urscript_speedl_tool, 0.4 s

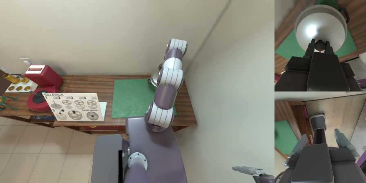R 403 487 -126, 0 100 0, 9 0 -100, 94. L 233 736 586, -3 100 -1, 67 1 -74, 35. Base. Head 85 60. Camera 921, 0 87 49, 100 0 0

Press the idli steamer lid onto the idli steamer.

speedl(in_tool([0.000, 0.000, 0.000, 0.00, 0.00, 0.00]), a=5) # right
rq_move(0) # right
speedl(in_tool([-0.001, 0.001, 0.005, 0.00, 0.00, 0.00]), a=5) # left
rq_move(254) # left
set_base([0.000, 0.000, 0.000])
set_head([0.00, 0.00])
